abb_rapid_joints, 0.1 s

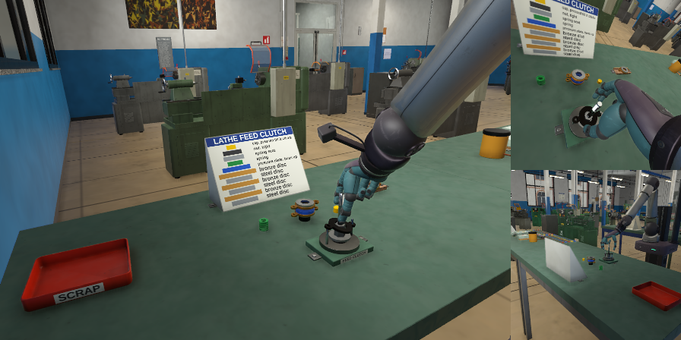R joints -2 13 -13 128 -96 8 132, 492 -88 98, 21 15 -96, 71 -70 5, 60, tips 15 9 124, 24 84 125, 6 84 125, -10 40 66, -22 40 60. Torso joints 680. Base. Camera 73 385 395, 80 -50 -32, -54 -84 -3
MoveAbsJ [-2.4,12.8,-13.3,127.6,-95.5,8.3,132.1], vmax, fine, tool0;
g_MoveTo 59.9;
Set_thumb [14.9,9.5,124.5];
Set_index [23.5,84.2,125.4];
Set_middle [6.2,84.5,125.2];
Set_ring [-10.0,40.3,66.2];
Set_little [-21.6,39.6,59.7];
Set_torso [680.4];
Set_base [0.0,0.0,0.0];

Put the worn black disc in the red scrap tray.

MoveAbsJ [3.6,15.6,-6.9,128.5,-117.1,10.4,153.8], vmax, fine, tool0;
g_MoveTo 60.4;
Set_thumb [15.0,9.1,124.5];
Set_index [23.5,84.4,125.4];
Set_middle [6.2,84.7,125.2];
Set_ring [-10.0,40.4,66.3];
Set_little [-21.4,39.6,59.7];
Set_base [-0.1,0.2,0.0];
